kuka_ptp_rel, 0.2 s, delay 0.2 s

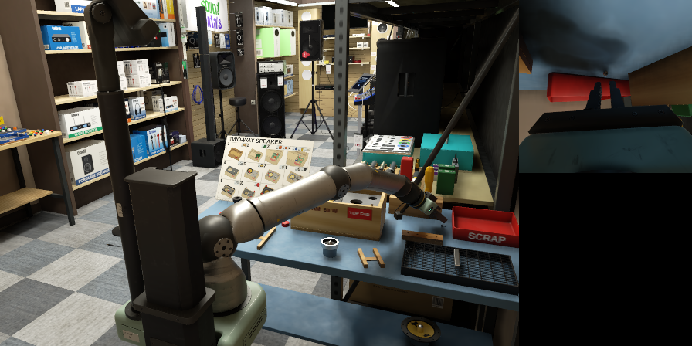R joints 35 76 15 37 -64 32 -115, 758 -513 37, 43 -64 -64, 83 55 0, 15. Torso joints 468. Base. Camera -688 -463 655, 86 40 -31, 40 -91 -4

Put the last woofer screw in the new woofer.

PTP_REL {A1 -0.36, A2 1.52, A3 -0.30, A4 -1.94, A5 0.09, A6 0.54, A7 0.32}
